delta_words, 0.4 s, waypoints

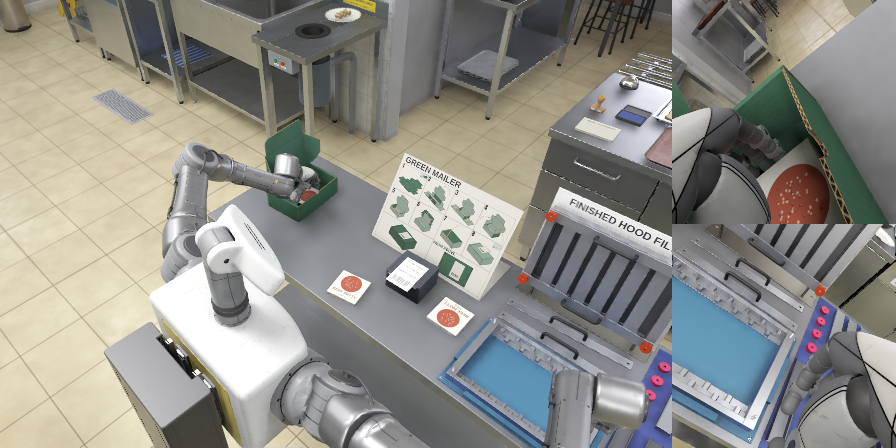R 495 1023 486, -15 98 -15, 70 21 68, 11, tips 16 31 122, 18 70 124, 7 47 80, -11 43 71. L -113 1228 1478, -9 99 8, -53 2 -85, 99, tips 9 9 133, 25 -106 135, 7 -106 135, -11 -106 131. Base. Camera 1245, 0 68 73, 100 1 0

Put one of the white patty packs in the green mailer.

R right 0t500499501m500500501r500500501 L down 1 tipaway 0 open 5t500506498i500487497m500487498r500490498 B500500500
